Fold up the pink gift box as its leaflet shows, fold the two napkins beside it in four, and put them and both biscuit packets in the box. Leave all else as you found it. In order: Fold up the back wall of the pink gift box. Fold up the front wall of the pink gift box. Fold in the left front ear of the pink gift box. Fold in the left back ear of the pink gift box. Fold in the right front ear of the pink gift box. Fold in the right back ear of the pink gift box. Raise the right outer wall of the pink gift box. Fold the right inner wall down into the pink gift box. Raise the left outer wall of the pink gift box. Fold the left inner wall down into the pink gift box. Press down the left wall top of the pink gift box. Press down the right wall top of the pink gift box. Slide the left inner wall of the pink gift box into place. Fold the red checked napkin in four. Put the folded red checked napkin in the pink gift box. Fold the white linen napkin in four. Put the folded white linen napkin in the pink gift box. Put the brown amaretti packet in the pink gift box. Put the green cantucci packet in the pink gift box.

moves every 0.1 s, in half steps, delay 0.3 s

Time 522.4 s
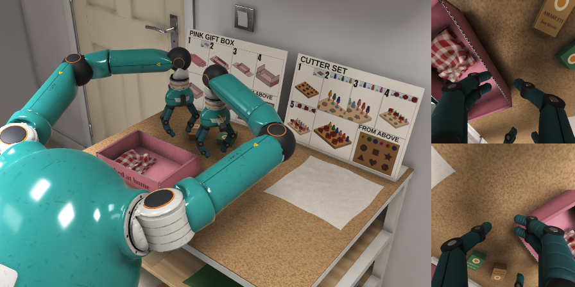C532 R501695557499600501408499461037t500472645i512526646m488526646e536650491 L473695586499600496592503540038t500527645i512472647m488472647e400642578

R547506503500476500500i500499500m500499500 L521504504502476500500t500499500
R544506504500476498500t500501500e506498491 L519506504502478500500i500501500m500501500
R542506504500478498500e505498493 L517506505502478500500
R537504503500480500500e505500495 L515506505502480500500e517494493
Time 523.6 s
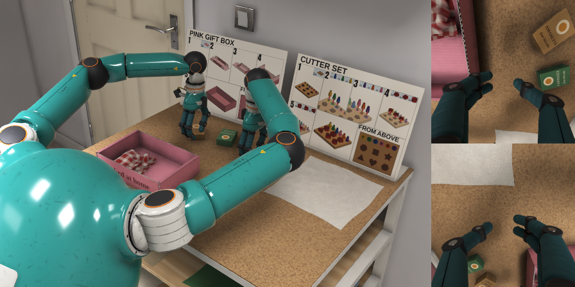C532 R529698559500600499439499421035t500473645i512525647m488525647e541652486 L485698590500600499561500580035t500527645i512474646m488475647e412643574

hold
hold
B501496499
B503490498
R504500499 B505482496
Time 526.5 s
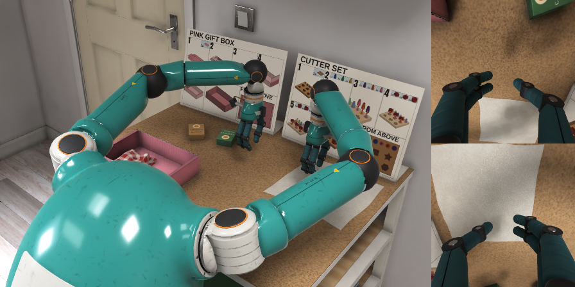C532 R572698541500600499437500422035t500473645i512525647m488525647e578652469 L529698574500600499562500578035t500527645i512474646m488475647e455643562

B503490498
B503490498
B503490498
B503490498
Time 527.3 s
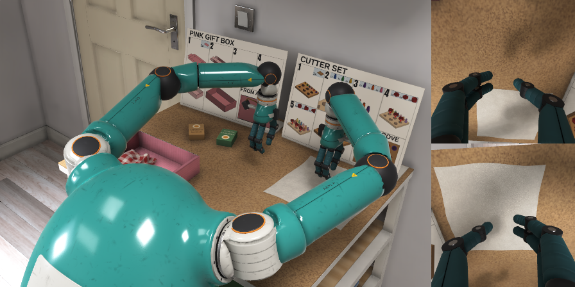C532 R582699537500600499437499423035t500473645i512525647m488525647e587652464 L539699571500600499563500578035t500527645i512474646m488475647e464643559

B503490498
B503490498
B503491498
B503492498
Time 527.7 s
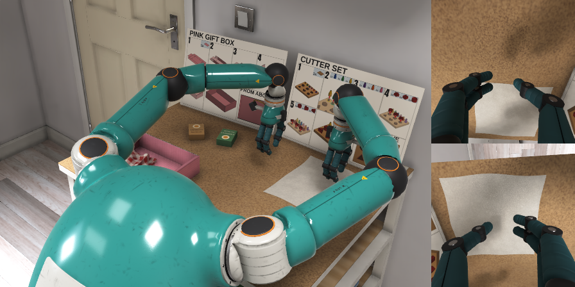C532 R587699535500600499436499423035t500473645i512525647m488525647e591652462 L544699569500600499564500577035t500527645i512474646m488475647e469643558

B502493499
B502493499
B502493499
B502494498
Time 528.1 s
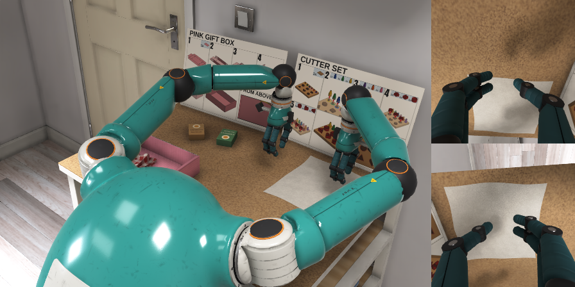C532 R591699533500600499436499423035t500473645i512525647m488525647e595652460 L549699567500600499564500577035t500527645i512474646m488475647e474643556

B502495499
B501496499
B501497500
hold
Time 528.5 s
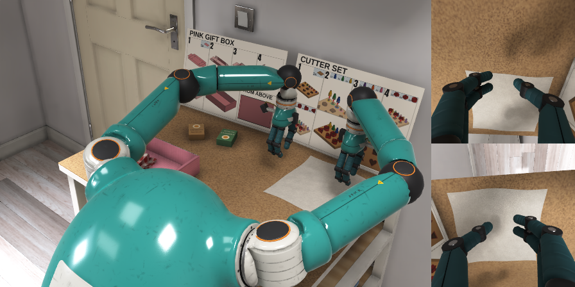C532 R594699531500600499435499424035t500473645i512525647m488525647e598652458 L552699565500600499564500577035t500527645i512474646m488475647e477643555

B500499500
hold
hold
hold
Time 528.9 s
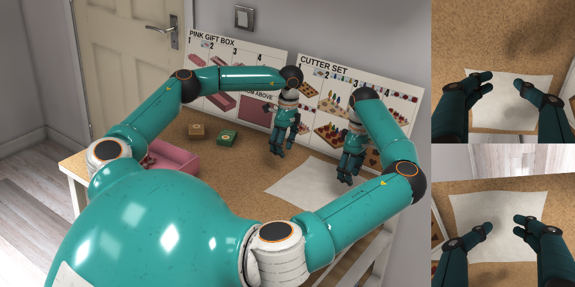C532 R595699531500600499435499424035t500473645i512525647m488525647e599652458 L553699565500600499564500577035t500527645i512474646m488475647e479643555

hold
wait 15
R507510496 L510512498500502502500
R515524493498502502500 L519524494498502502500
R522534489 L527532493
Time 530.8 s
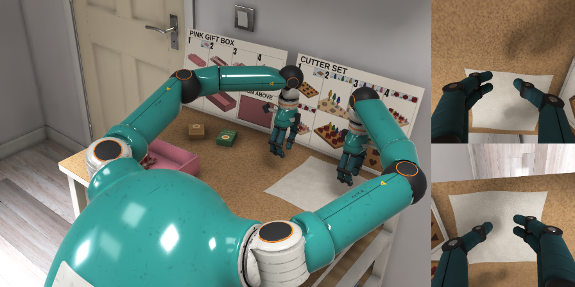C532 R595699531500600499435499424035t500473645i512525647m488525647e600652457 L553699565500600499564500577035t500527645i512474646m488475647e479643554

R526536489 L531536492
R526540487 L531540492
R526540487 L531542492
R517538493 L520540496
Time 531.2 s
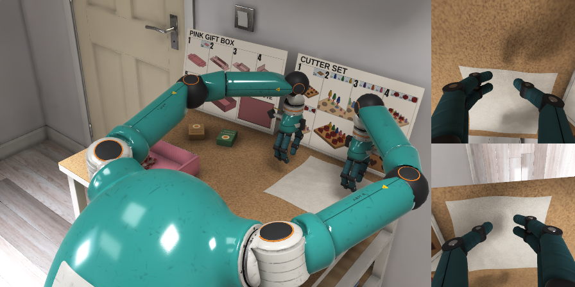C532 R599704529499600498435498424035t500473645i512525647m488525647e601655456 L558704564499600498565502576035t500527645i512474646m488475647e483646552

R506534499 L506534499
R500530500 L500530500
R498524500 L500524500
R500518500 L500516500
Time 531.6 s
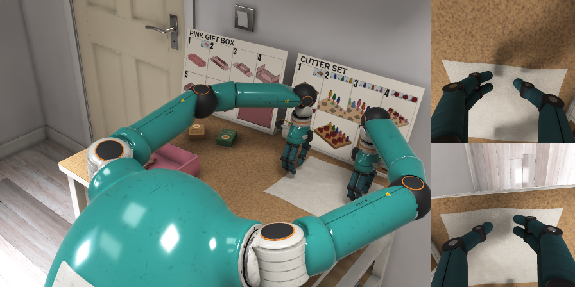C532 R604712527499600499435498424035t500473645i512525647m488525647e602659453 L563713562499600499565502576035t500527645i512474646m488475647e490651549

R500512500 L500510500
L500506500
hold
hold
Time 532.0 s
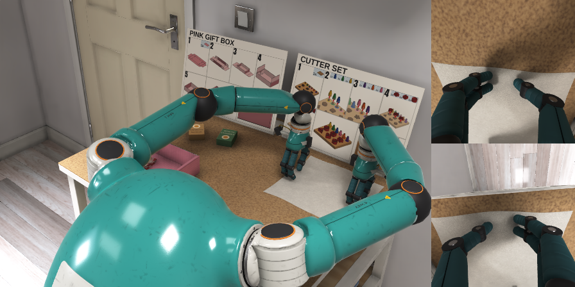C532 R603717527499600499435498424035t500473645i512525647m488525647e603662453 L563717562499600499565502576035t500527645i512474646m488475647e490654549

R500500500
R500504500 L500504500
R500508500 L500508500
R500508500 L500508500
R500508500 L500508500
Li500501500
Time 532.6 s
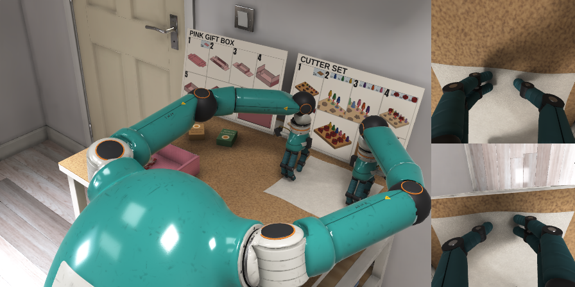C532 R603718527499600499435498424035t500473645i512525647m488525647e603662453 L563718562499600499565501576035t500527645i512474646m488475647e490655549

Rm500501500
hold
Rt500501501 L500506500t500500501
Li500501501
Ri500499499m500500499
hold
Li500501500
Ri500501500m500500501
Rm500500501
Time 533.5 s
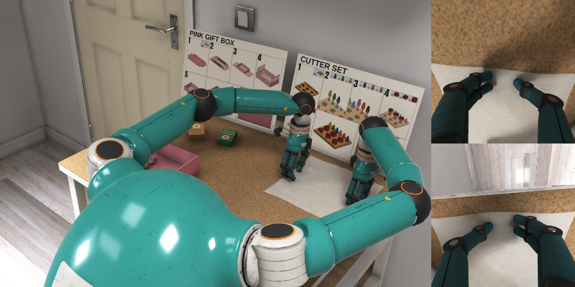C532 R603718527500600499435499424034t500474646i512525646m488525646e603663453 L563718562500600499565501576035t500526646i512475647m488475647e490655549

hold
R500508498502498500500t500499500 L500506500502500500500
R498508498504498497500 L500506500505500497500
R500508498502500498500
L500506500i500501500
Ri500500501 Lt500500499
R500506500
